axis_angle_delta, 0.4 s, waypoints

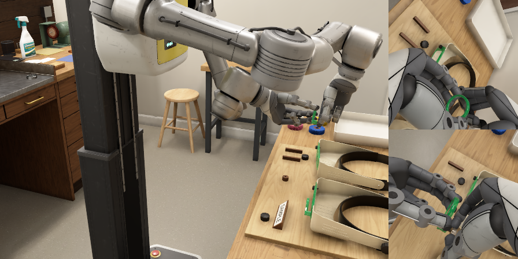R 546 12 1054, -23 -58 -79, -10 82 -57, 1, tips 18 38 123, 19 64 125, 7 47 80, -11 44 71. L 520 40 1078, 100 5 -6, 7 -61 79, 30, tips 14 -24 134, 24 -70 135, 7 -70 135, -11 -47 60. Base. Camera 571 -1009 1466, -33 85 -40, 93 36 0

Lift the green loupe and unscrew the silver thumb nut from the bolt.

right position: 0.2 0.1 0.0; rotation: -0.81 -0.52 0.26 0.2; gripper: 0.0; thumb: 0.1 0.6 -0.2; index: 0.1 -0.5 -0.3; middle: 0.0 0.0 -0.4; ring: 0.0 0.0 -0.3
left position: 0.1 0.0 -0.1; rotation: -0.34 -0.33 0.88 0.2; gripper: 1.5; thumb: -0.3 -3.6 -1.3; index: -0.2 2.2 -0.8; middle: 0.0 1.4 -0.6; ring: 0.0 0.0 0.0
base: 0.0 0.0 0.0
